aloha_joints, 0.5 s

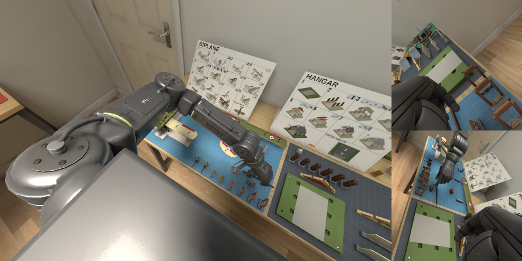R joints 80 115 -86 113 126 -68 -70, 300 -449 1043, 0 0 -100, 50 86 0, 28, tips 12 12 105, 13 67 105, 5 37 62, -9 34 55, -18 33 50. L joints 72 21 -106 107 66 -37 1, 359 -82 865, 0 0 -100, 1 100 0, 25, tips 13 -14 104, 13 -65 105, 5 -37 63, -8 -34 56, -18 -33 50. Torso joints 772. Base. Head 32 56. Camera 112 36 1429, 47 30 -83, 54 -84 0
[1.257, 0.367, -1.851, 1.861, 1.145, -0.650, 0.025, 0.30, 0.013, -0.014, 0.104, 0.013, -0.065, 0.105, 0.005, -0.037, 0.063, -0.008, -0.034, 0.056, -0.018, -0.033, 0.050, 1.391, 1.999, -1.494, 1.977, 2.205, -1.182, -1.218, 0.34, 0.012, 0.012, 0.105, 0.013, 0.067, 0.105, 0.005, 0.037, 0.062, -0.009, 0.034, 0.055, -0.018, 0.033, 0.050, 0.772, 0.000, 0.000, 0.000, 0.566, 0.982]

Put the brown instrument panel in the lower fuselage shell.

[1.203, 0.351, -1.877, 1.795, 1.118, -0.606, -0.007, 0.30, 0.013, -0.014, 0.104, 0.013, -0.065, 0.106, 0.006, -0.037, 0.062, -0.008, -0.034, 0.056, -0.018, -0.033, 0.050, 1.391, 1.999, -1.494, 1.977, 2.205, -1.182, -1.218, 0.35, 0.012, 0.012, 0.105, 0.013, 0.067, 0.105, 0.005, 0.037, 0.062, -0.009, 0.034, 0.055, -0.018, 0.033, 0.050, 0.772, 0.000, 0.000, 0.000, 0.566, 0.982]
